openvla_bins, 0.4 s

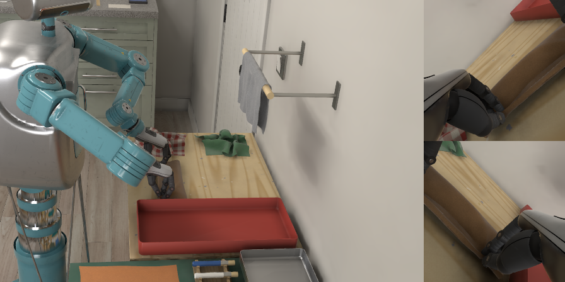R -153 165 1819, 6 87 49, 98 -15 15, 0, tips 15 40 125, 23 49 125, 3 48 125. L -179 80 1978, 6 88 47, -99 10 -6, 0, tips 16 -43 122, 21 -55 125, 4 -53 123. Base. Camera 1019, 8 -88 -46

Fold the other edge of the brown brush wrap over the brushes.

125 129 129 125 123 138 43 126 109 132 129 147 131 128 142 130 126 129 128 128 124 138 39 126 143 132 128 117 131 128 121 130 128 128 128
